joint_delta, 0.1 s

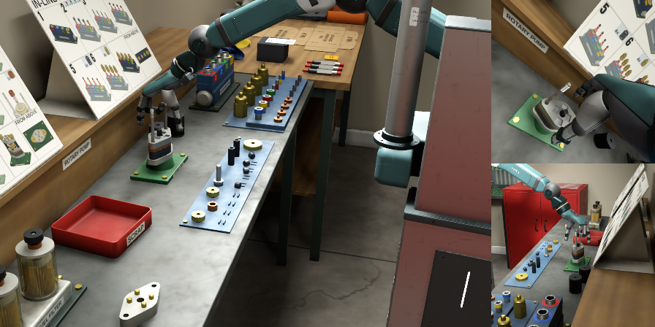R joints -90 56 64 23 -1, 41 740 924, 1 -1 -100, -2 100 -1, 61, tips 15 -6 124, 15 97 126, 6 43 75. Torso joints 637. Base. Camera -1208 103 1472, 86 28 -42, 33 -94 3

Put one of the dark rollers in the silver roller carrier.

R504449565487512484t500513500i500489500m500500500 B500500500
